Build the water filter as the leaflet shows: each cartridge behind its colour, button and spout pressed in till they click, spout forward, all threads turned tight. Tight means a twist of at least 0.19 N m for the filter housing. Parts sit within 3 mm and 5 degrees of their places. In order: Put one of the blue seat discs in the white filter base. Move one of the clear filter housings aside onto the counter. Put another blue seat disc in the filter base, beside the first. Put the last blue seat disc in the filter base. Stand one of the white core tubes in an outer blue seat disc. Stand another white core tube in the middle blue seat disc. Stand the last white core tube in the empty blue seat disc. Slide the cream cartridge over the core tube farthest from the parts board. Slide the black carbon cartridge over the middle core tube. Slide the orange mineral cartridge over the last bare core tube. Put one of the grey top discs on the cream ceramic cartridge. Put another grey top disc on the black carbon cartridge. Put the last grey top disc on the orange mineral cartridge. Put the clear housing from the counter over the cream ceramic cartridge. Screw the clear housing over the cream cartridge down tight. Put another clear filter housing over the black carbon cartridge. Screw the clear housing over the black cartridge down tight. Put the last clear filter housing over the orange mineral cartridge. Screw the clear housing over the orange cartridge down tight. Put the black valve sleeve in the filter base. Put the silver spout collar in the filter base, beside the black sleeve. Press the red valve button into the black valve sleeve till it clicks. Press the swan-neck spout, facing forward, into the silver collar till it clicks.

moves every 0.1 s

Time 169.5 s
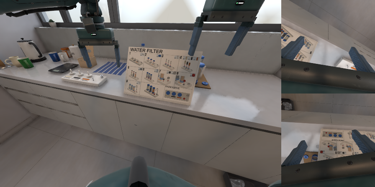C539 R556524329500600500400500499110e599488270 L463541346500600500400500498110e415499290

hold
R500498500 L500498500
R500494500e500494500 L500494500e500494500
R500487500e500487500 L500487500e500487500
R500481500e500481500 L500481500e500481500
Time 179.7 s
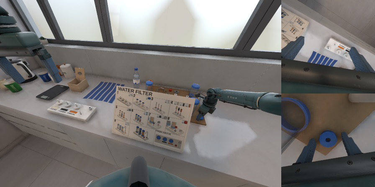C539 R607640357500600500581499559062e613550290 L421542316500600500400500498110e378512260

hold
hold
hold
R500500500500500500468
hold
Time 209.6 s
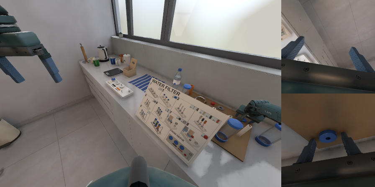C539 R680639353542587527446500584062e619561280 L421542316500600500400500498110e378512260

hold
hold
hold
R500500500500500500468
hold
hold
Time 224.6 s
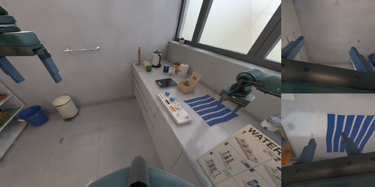C539 R624603344517598512446499584062e630540266 L421542316500600500400500498110e378512260

B483488471
B471482452
B463479440
B461478437
B464480443
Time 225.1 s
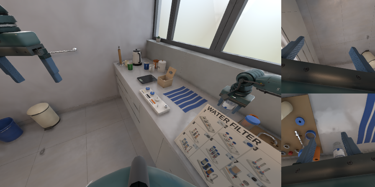C539 R624603344517598511446500584062e628540270 L421542316500600500400500499110e376512259

B473484456
B485491474
hold
hold
hold
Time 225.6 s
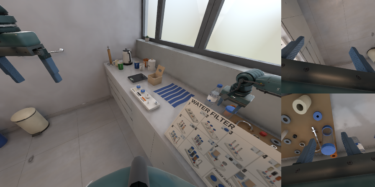C540 R624603344517598511446500584062e631540264 L421542316500600500400500498110e379512260

hold
hold
hold
hold
hold
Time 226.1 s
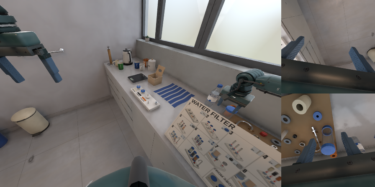C539 R624603344517598511446500584062e630540265 L421542316500600500400500498110e378512260

hold
R501504499499500501500
R503510497499499502500
R506520493497498504500
R509529490496497506500
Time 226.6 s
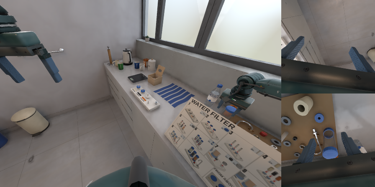C539 R626609342513599509445500583062e630541265 L421542316500600500400500498110e378512260

R511538487495496507500
R512543486494495508500
R511541488495496507500
R509534491496497506500
R505523494498498503500
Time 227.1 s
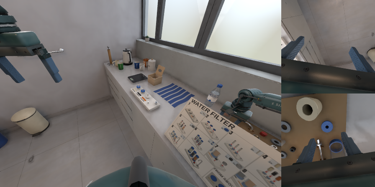C539 R631629337501600500439500579062e630546266 L421542316500600500400500498110e378512260

R503515497499499501500
hold
R500502500
hold
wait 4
R499499501
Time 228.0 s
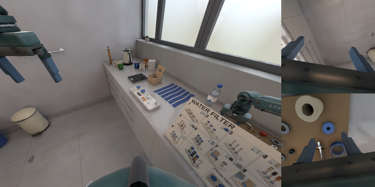C539 R632631336500600500439500579062e629548267 L421542316500600500400500498110e378512260

hold
hold
hold
R500504500
R500509500500500501500
R501517500
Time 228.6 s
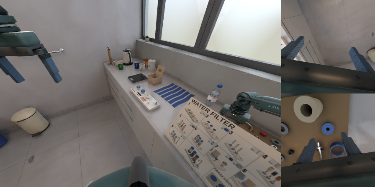C539 R631633337500600500439500579062e629548267 L421542316500600500400500498110e378512260

R501524500
R500530500
R499532500500499500500
R500528499e493508512
R500522500e494506508
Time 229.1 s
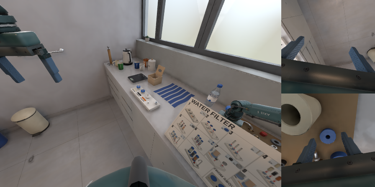C539 R631647336499600500438500579062e626553272 L421542316500600500400500499110e378512260

R501512501
R500507500
R500503500
hold
hold
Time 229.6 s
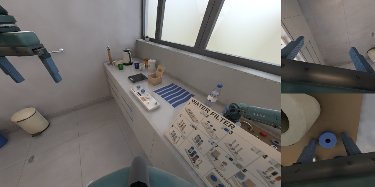C539 R631651337499600500438500579062e625555274 L421542316500600500400500498110e378512260

R500499500500500500468
hold
hold
hold
hold
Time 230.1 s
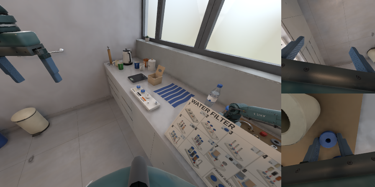C539 R631651337499600500438500579040e625555274 L421542316500600500400500498110e378512260

hold
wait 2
R500495500
R499488500
R497477501
R495467502
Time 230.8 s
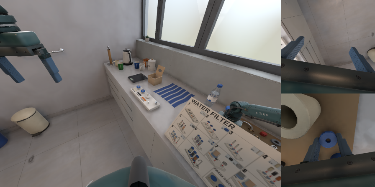C539 R631646337500600500438500579040e626553272 L421542316500600500400500498110e378512260

R493456504
R491450504
R489448504
R489448504
R491453504
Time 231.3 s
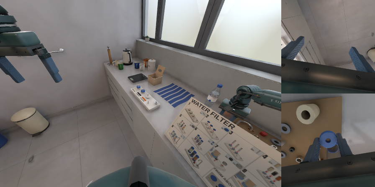C539 R626621339500600500438499579040e630545266 L421542316500600500400500498110e378512260

R492461504499499500500
R494473503e499490500
R496483502
hold
hold
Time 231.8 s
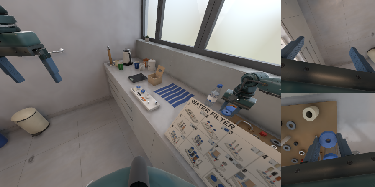C539 R624608340500600500438500578040e630541266 L421542316500600500400500498110e378512260

R500500500
hold
B501501501
B507505508
B518513521
B529522535
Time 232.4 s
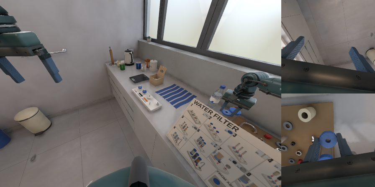C539 R623608340499600500438499578040e629541267 L420541316499600500400499498110e377512261

B536529544
B537530547
B533526541
B524519530
B513509515
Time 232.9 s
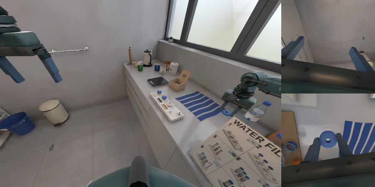C540 R624608339500600499438501578040e630541265 L421542316500600500400500499110e379512260

B510502511
B520500520
B535503535
B547505545
B550506547
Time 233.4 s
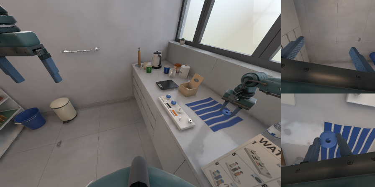C539 R624608340500600500437500578040e630541266 L421542316500600500400500498110e378512260

B543505541
B528503527
hold
hold
hold
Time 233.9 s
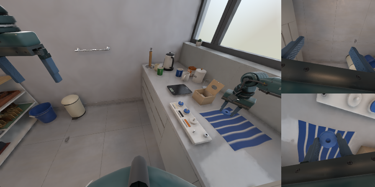C539 R624608340500600499438500578040e630541266 L421542316500600500400500498110e378512260

hold
hold
hold
hold
hold
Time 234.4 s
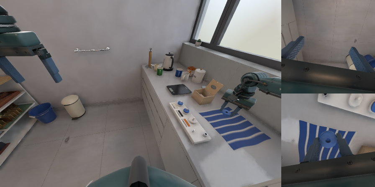C539 R624608340500600500438500578040e630541266 L421542316500600500400500498110e378512260

hold
R496503502
R491506504
R482511507500499500500
R474516511
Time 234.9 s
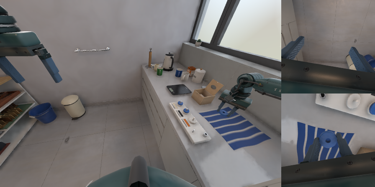C539 R620610341500600499437500578040e629541268 L421542316500600500400500498110e378512260

R467522514500498500500
R462525516
R460527517501498500500
R461527517
R467526514501499500500
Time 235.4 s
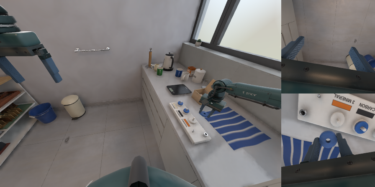C539 R601623349500600500435500576040e622545281 L421542316500600500400500498110e378512260

R475523511
R485517506500499500500
R492512503
hold
R500502500
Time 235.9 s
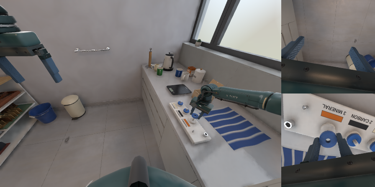C539 R593631353500600500434500575040e617549287 L421542316500600500400500498110e378512260

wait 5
R500500499
hold
hold
hold
hold
R500501500
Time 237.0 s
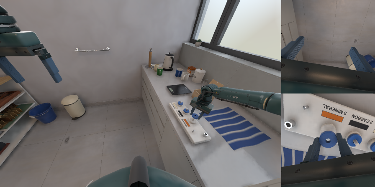C539 R593631352500600500434500575040e617549286 L421542316500600500400500498110e378512260

R500502500
R500503500
R500504500501500501500
R500505500
R501505500e499500502
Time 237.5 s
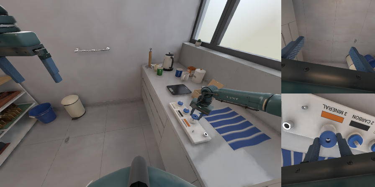C539 R593633352499600501434499575040e617550286 L421542316500600500400500498110e378512260

R500505501e498498502
R500505500
R500506500
R501507500
R500506500
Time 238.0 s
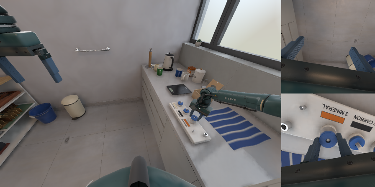C539 R594636352499600501434499575040e616550287 L421542316500600500400500498110e378512260

R500506500
R500506500
R500506500
R500505500
R500505500
